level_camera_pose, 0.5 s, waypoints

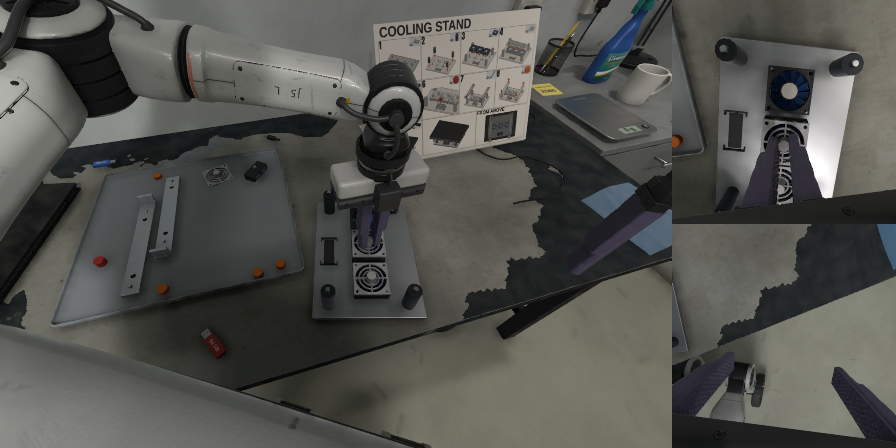R 366 302 162, 0 100 0, 97 0 -25, 128. L 60 415 296, 0 100 -1, 97 0 26, 13. Base. Head 15 52. Camera 469, 0 78 62, 100 0 0
R592575291500600500597500475128 L515604324500600499597500526013 B500500500 E500500

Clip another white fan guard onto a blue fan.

L515608324500600499597500526000
